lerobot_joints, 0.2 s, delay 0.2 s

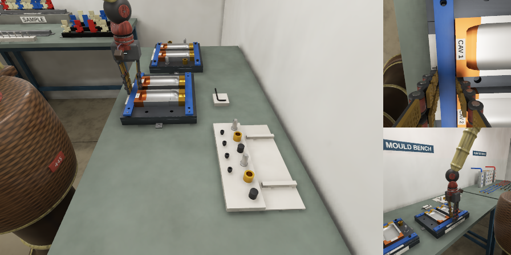R joints -49 13 43 100 0 24 -47, 335 354 61, -1 -1 -100, 99 11 -1, 27. Torso joints 319. Camera 629 -334 481, -7 74 -67, 100 9 -1
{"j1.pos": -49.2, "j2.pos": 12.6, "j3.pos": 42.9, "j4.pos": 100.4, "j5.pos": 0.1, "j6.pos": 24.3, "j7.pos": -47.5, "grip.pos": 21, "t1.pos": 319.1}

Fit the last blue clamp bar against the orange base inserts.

{"j1.pos": -49.2, "j2.pos": 12.7, "j3.pos": 43.0, "j4.pos": 100.4, "j5.pos": 0.1, "j6.pos": 24.1, "j7.pos": -47.5, "grip.pos": 0, "t1.pos": 319.2}
